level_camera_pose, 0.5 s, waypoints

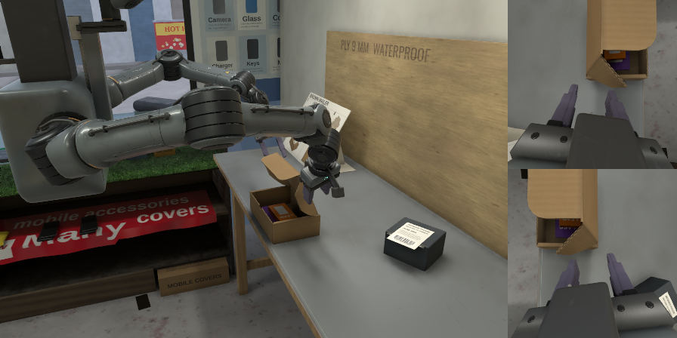R 158 469 966, 1 85 53, 86 -28 43, 48. L 63 469 1272, 31 85 -43, -95 27 -13, 48. Base. Camera 637, -1 37 93, 100 3 0
R540617491501585553586472543048 L516617568531585457405527487048 B500500500

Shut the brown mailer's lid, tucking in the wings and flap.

R535618499501585553586472543048 L516618560531585457405528487048
